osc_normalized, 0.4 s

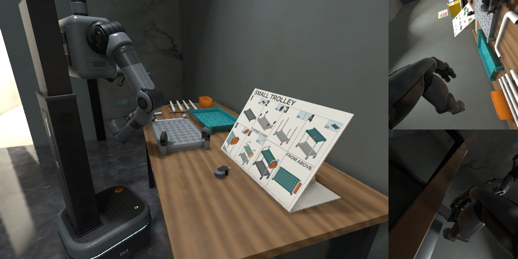R 322 -96 62, 86 -50 9, 50 86 9, 51, tips 16 14 123, 27 82 124, 6 82 125, -13 40 67. L 469 163 245, 90 -31 -31, 22 93 -28, 61, tips 17 -8 123, 27 -85 125, 6 -86 125, -13 -40 66. Base. Camera -319 -1105 413, 65 68 -35, 72 -69 0

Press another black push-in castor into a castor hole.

[-0.005, 0.010, 0.054, -0.002, 0.004, 0.097, 0.09, -0.001, 0.022, 0.000, -0.004, -0.053, 0.002, 0.000, 0.000, 0.000, 0.000, 0.000, 0.000, 0.000, 0.000, 0.000, 0.000, 0.000, 0.000, -0.28, 0.000, 0.000, 0.000, 0.000, 0.000, 0.000, 0.000, 0.000, 0.000, 0.000, 0.000, 0.000, 0.000, 0.000, 0.000]
